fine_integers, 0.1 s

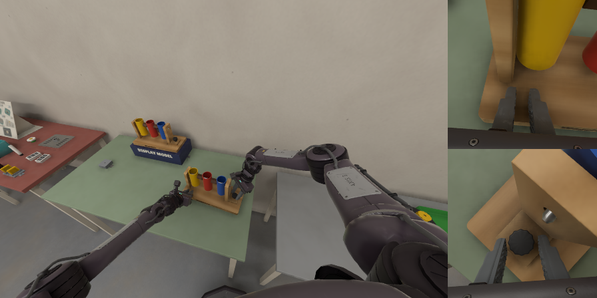R 535 -211 63, -8 39 -92, 98 19 0, 37. L 638 29 38, 63 -45 -63, -59 -81 0, 14. Base. Camera 135 -25 797, 71 -21 -68, -28 -96 0
53516,-21104,6295,-17792,-21667,-3708,3656,63794,2865,3830,24957,-8102,11812,1441,0,0,0

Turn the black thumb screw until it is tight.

53568,-21103,6258,-17794,-21665,-3692,3656,63637,3007,3231,25074,-8144,11631,1441,-5,-3,3
